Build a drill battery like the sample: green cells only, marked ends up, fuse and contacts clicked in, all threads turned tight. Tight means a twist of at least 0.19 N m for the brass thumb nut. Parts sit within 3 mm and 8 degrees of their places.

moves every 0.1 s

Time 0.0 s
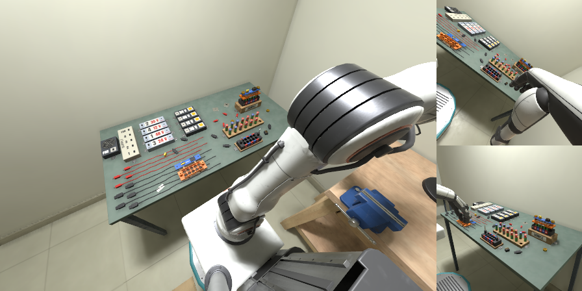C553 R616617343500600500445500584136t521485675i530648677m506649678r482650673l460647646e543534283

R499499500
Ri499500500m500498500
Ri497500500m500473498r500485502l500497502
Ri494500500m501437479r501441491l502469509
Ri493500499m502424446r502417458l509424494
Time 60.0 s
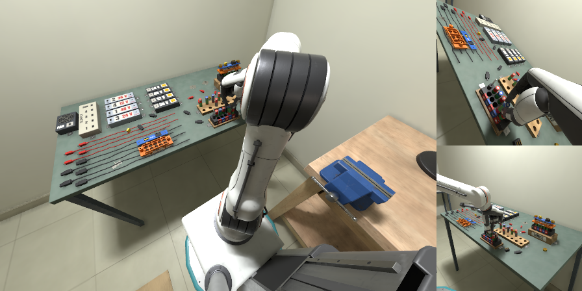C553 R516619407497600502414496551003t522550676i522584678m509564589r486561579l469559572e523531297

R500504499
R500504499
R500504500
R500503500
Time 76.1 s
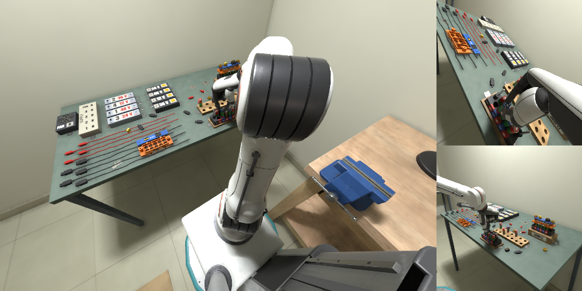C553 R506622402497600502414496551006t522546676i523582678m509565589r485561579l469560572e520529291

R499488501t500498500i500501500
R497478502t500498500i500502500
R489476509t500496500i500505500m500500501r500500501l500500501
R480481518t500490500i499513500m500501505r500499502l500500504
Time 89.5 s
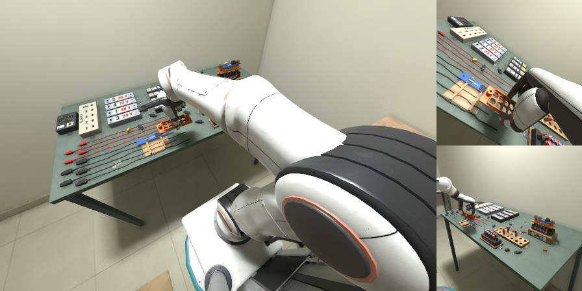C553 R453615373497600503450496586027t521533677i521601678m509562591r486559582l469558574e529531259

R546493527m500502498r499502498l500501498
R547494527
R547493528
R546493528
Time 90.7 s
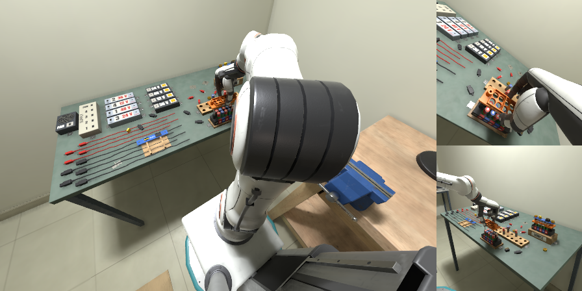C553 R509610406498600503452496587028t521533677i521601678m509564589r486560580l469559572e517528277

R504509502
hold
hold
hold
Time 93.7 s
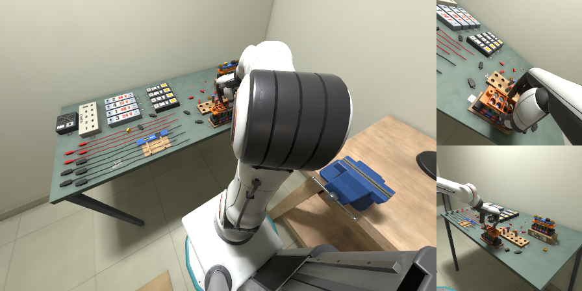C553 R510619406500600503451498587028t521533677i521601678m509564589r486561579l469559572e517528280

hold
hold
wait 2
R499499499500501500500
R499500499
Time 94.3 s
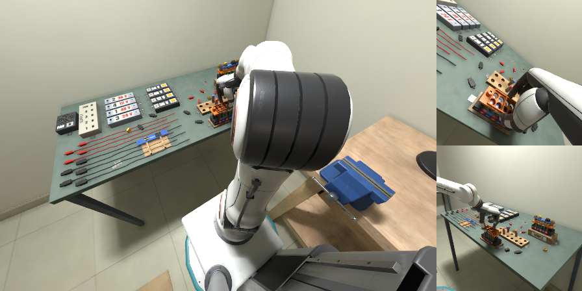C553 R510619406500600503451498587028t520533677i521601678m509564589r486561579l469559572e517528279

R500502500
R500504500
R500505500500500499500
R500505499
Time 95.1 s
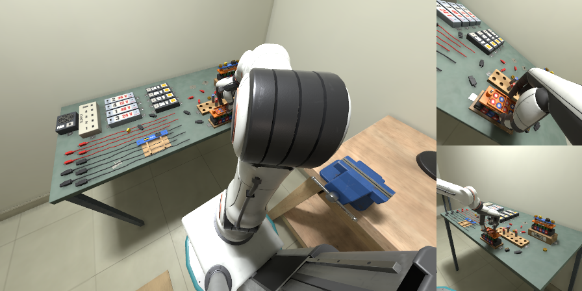C553 R510623406501600503451498587028t520533677i521601678m509564589r486561579l469559572e518528280

R500504499
R500503499
hold
R500499499
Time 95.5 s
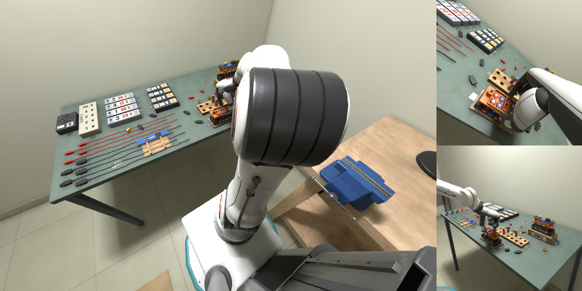C553 R510624406501600503451498587028t520533677i521601678m509564589r486561579l469559572e518528281

hold
R500500500
hold
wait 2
R500499499t501510498i501490498
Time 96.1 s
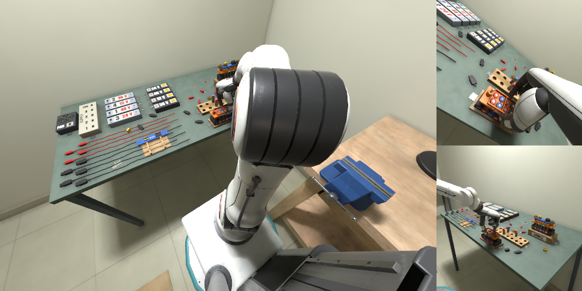C553 R510624406501600503451498587028t520533677i521601678m509564589r486561579l469559572e518528281

Rt500502500i500498500
R500499500t500499500i500501500
Rt500499500i500501500
Rt500498500i500502500
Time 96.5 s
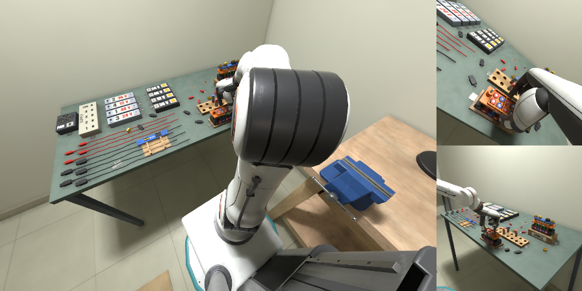C553 R510624406501600503451498587031t520531677i521603678m509564589r486561579l469559572e518528281

R500498499t500498500i500502500
R500490499t500493500i500506500m500499504r500499502l500499502
R500481500t501495500i500504500m500498509r500495505l501496504
R501477500m500498511r500497508l500498506
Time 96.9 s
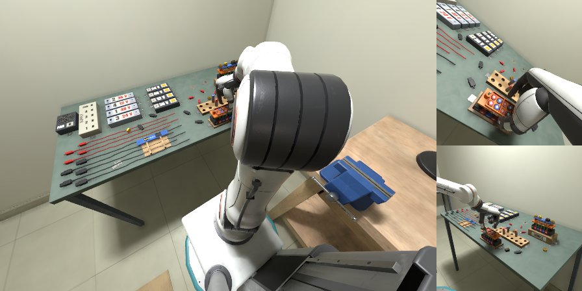C553 R510619406501600503451498587039t521525677i521608678m509562596r486557583l469557575e517528279

R500479499m500500508r500499505l501499504
R500486499m500500506r500500503l501499508
Rm500500504r500500503l501499506
Rl501499505
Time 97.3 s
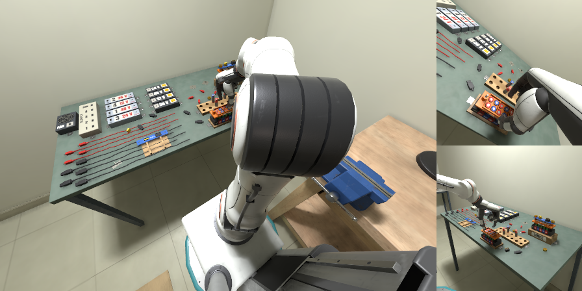C553 R510614406501600503451498587039t521525677i521608678m509562604r486557588l470555582e517528278

Rr500500503
Rm500500501r500500503 B501500500
Rr500500503 B509500500
Rr500500503 B524499500
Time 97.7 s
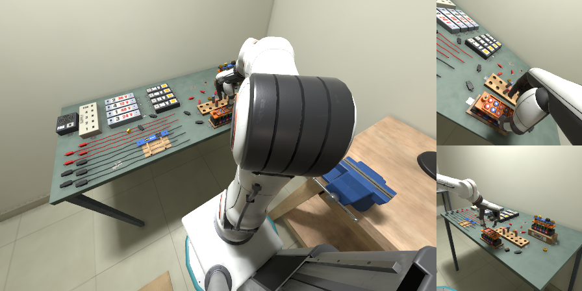C553 R510614406501600503451498587039t521525677i521608678m509562605r486557592l470555584e517528278

B540499501
B549499501
B549499501
R500499500500500500500 B542499500
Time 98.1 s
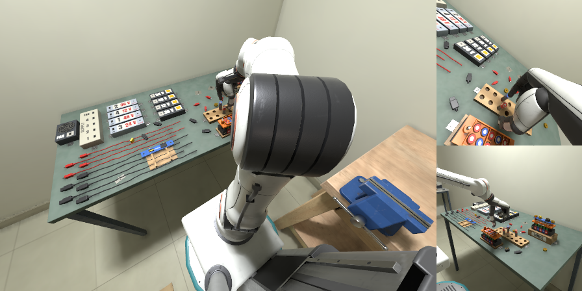C554 R507614408501600503450498587039t521525677i521608678m509562605r486557594l470555584e516528280

B528499500
B512499500
hold
hold
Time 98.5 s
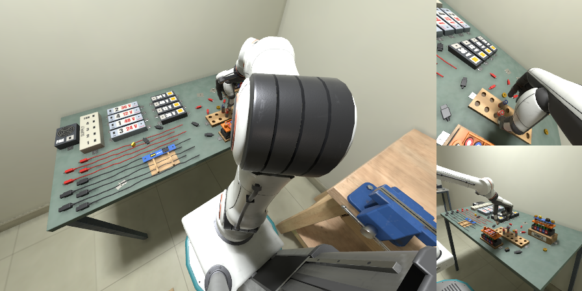C553 R512617406501600503451498587039t521525677i521608678m509562605r486557594l470555584e520531278

hold
hold
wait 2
Ri500501500
Rt500495501i500506501
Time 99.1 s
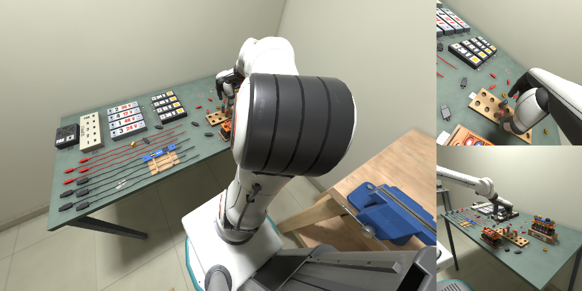C553 R512617407501600503451498587039t521525677i521608678m509562605r486557594l470555584e520531279

Rt500483502i500519502
Rt500470501i500529501
Rt501467497i501527498
Rt501478496i501519496
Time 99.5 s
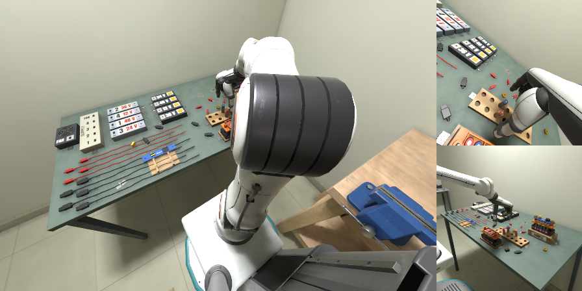C553 R512617407501600503451498587084t521495678i521639679m509562605r486557594l470555584e520531279

Rt500489497
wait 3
Ri500503499
hold
hold
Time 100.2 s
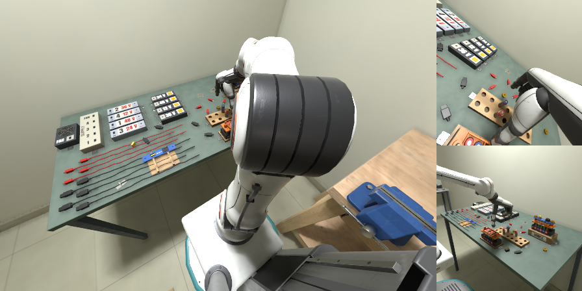C553 R512617407501600503451498587099t521484675i522646677m509562605r486557594l470555584e520531279

hold
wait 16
R499500506500502500500t500508502i500497501
R497500512500505500500t500513501i499492501
R496500515500506500500t500516501i500488501
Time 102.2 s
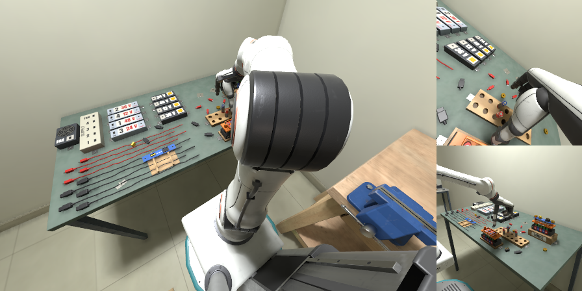C553 R511617409501600503454498589089t521492677i521642678m509562605r486557594l470555584e520531281

R496499515501506500500t500512500i500488500
R496499518501507500500t500512500i500489500
R495499521502509500500t500513500i500489500
R494499524502509500500t500513500i500489500
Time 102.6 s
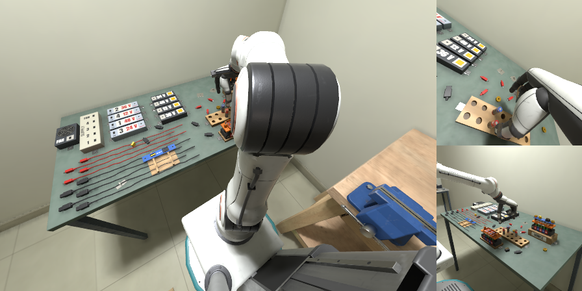C553 R510617417501600503464498593064t521509677i521626678m509562605r486557594l470555584e521531286

R494499523502509500500t500511500i500489500
R495499523501509500500t500509496i500489496
R495499523501509500500t500509490i500489489
R494499523502509500500t501510483i501488481
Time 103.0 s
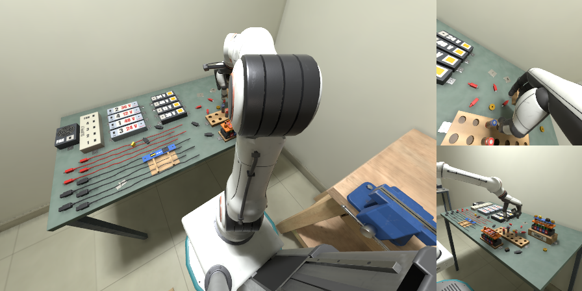C553 R508617427502600503476497597044t521522674i522612676m509562605r486557594l470555584e520532294

R494499523502509500500t501505488i502489483
R495500523502509500500t501504490i502490490
R495500523502509500500t501507494i501490498
R495499522501509500500t501512495i501489500
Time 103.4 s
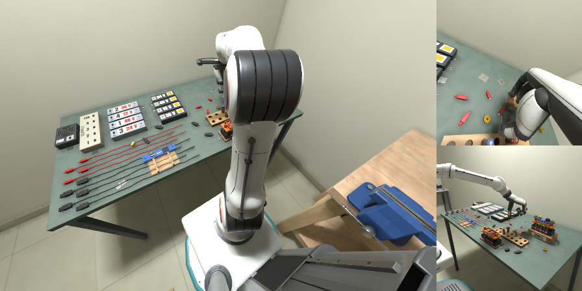C553 R505617438502600504491496600025t523532657i524595656m509562605r486557594l470555584e519534302

R494499523501509500500t501510498i501494500
R495499523502510500500i501494499
R495499523502510500500t501505500
R495499522501509500500t500497500i500499500
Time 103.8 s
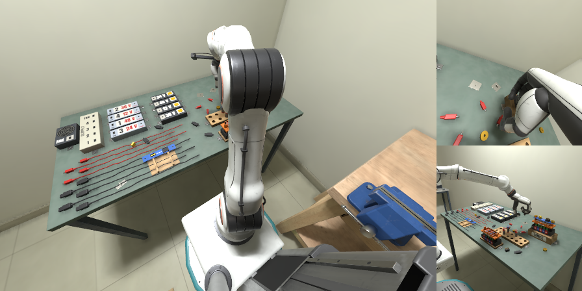C553 R503617449502600505506495600010t524543655i525587656m509562605r486557594l470555584e517537311

R495500523501509500500t500499499i500497499m500500499r500500499l500501499
R494500523502509500500t500501500i500499500m500500501r499500500l500501500
R495500523502509499500t500506500
R495501522501509499500t500503500m500500501l500500501
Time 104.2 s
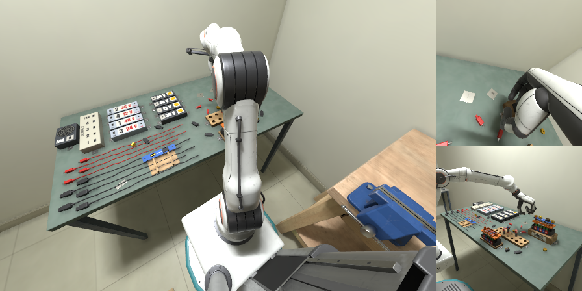C553 R501617459502600505520494598009t524544655i525586656m509561606r485557594l470556584e514542321

R494503522501509500500t500503499i500497499m500500498r500500499l500500499
R495505522502509500500t500501500i500499500m500501500r501500500l501500500
R496507521502509500500i500499500
R495511519501507500500t501505499i501496499m500500498r500501497l501500498
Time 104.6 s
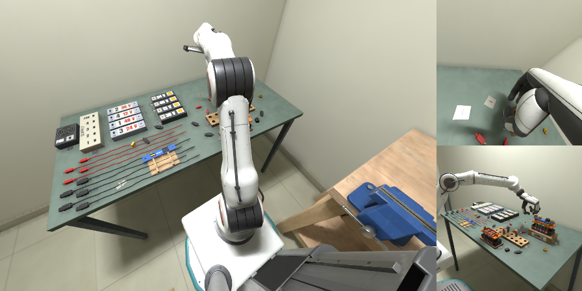C553 R498620469503600506533493594006t524546654i525585656m509562605r486557594l470556584e510549331

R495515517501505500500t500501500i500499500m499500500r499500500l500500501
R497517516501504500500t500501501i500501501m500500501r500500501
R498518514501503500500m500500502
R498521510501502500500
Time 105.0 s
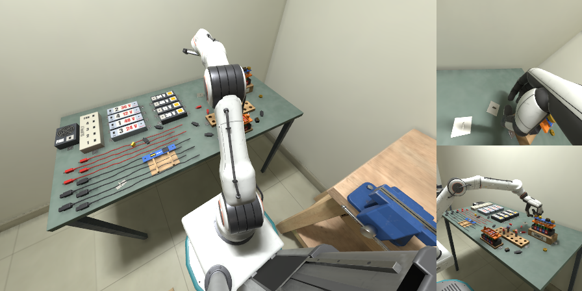C553 R497627476503600506539494592004t524548655i526585657m509562605r486557594l470556585e508557339

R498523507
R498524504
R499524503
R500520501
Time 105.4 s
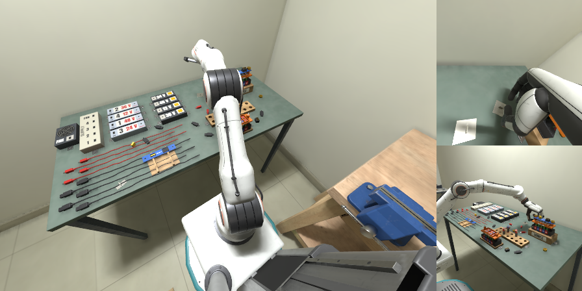C553 R496638479503600506540493591004t524548655i526585657m509562605r486557594l470556585e507561343

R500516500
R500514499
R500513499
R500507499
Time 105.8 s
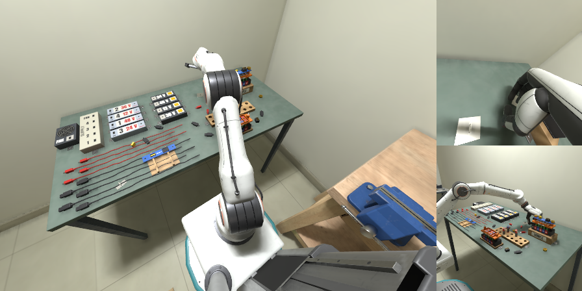C553 R496645479503600506540493591004t524548655i526585657m509562605r486557594l470556585e507562344

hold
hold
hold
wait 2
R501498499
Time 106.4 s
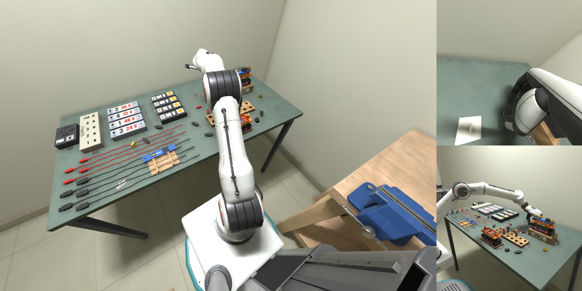C553 R496646479503600506540493591004t524548655i526585657m509562605r486557594l470556585e507562344

hold
hold
hold
R500499494500493500500
R501499489500486500500
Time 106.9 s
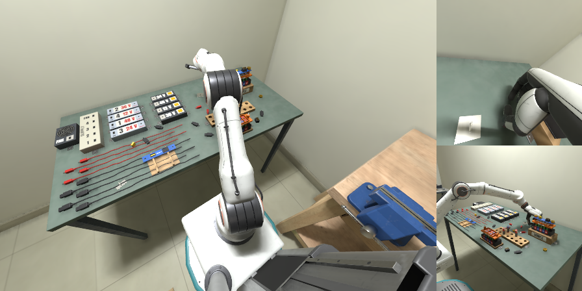C553 R496646479503600506539493592004t524548655i526585657m509562605r486557594l470556585e507561343

R502498487500484500500
R502499489500485500500
R501499493500490501500
hold
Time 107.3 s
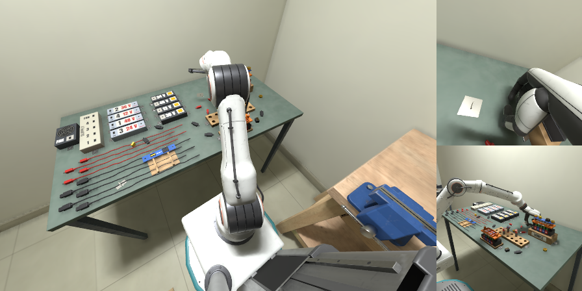C553 R496646475503600507517493598004t524548655i526585657m509562605r486557594l470556585e511556339

hold
hold
R495499501501507501500
R491498503502515502500
